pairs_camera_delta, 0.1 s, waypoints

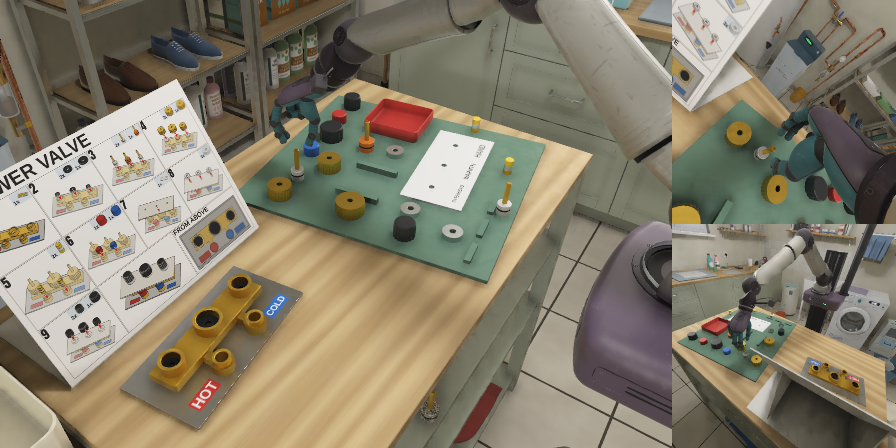R -77 -169 1152, 0 77 64, -93 -23 28, 36, tips 15 21 124, 24 72 125, 6 73 125, -10 40 66, -22 39 60. Base. Camera 1577, 0 -77 -64

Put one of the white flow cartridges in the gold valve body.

position x=+0 y=+23 z=+19 rotation rx=-0.2 ry=-0.1 rz=+0.3 thumb thumb_x=+0 thumb_y=+0 thumb_z=+0 index index_x=+0 index_y=+0 index_z=+0 middle middle_x=+0 middle_y=+0 middle_z=+0 ring ring_x=+0 ring_y=+0 ring_z=+0 little little_x=+0 little_y=+0 little_z=+0 | base forward=+0 left=+0 turn_left=+0.0
